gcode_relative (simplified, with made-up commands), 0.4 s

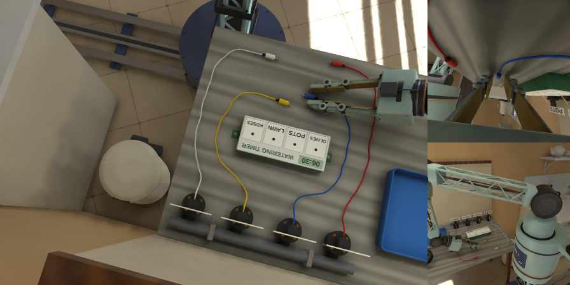R 312 -378 29, -85 -2 -52, 3 -100 -1, 34. Base. Camera 114 -778 1036, -5 19 -98, 97 25 0

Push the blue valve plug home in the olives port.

G91 G1 X-0.8 Y-0.2 Z-1.1
